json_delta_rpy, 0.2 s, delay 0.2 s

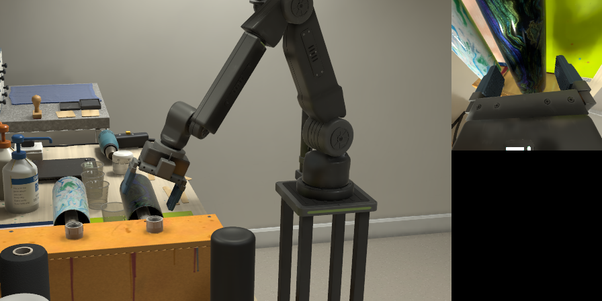R 423 62 954, 41 -1 -91, -91 2 -41, 94. Camera 620 1566 1502, -23 -93 -28, -97 23 1

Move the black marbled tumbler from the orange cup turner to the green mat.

{"arm": {"position": {"x": 4.1, "y": 0.5, "z": -9.2}}}
